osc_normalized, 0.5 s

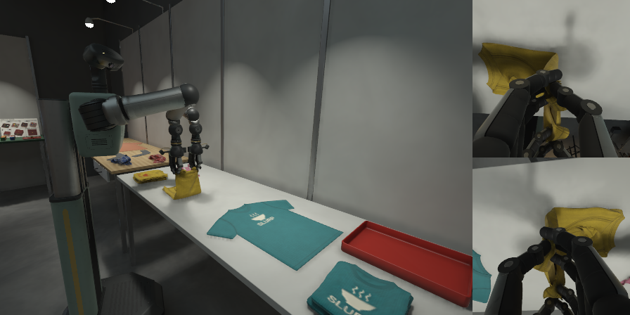R 390 22 174, -1 -1 -100, -34 94 -1, 3, tips 0 -9 144, 23 -6 144, 0 12 147, -23 3 146. L 511 70 173, 0 0 -100, 34 -94 0, 2, tips 0 7 144, 23 6 144, 0 -13 147, -23 -7 146. Base. Camera 226 -1251 533, 37 90 -22, 93 -38 1

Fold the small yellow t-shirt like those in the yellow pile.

[-0.103, 0.359, -0.125, -0.007, 0.003, 0.001, 1.00, 0.000, 0.000, 0.000, 0.000, 0.000, 0.000, 0.000, 0.000, 0.000, 0.000, 0.000, 0.000, -0.102, 0.363, -0.119, 0.000, 0.000, 0.000, 1.00, 0.000, 0.000, 0.000, 0.000, 0.000, 0.000, 0.000, 0.000, 0.000, 0.000, 0.000, 0.000, 0.000, 0.000, 0.000]
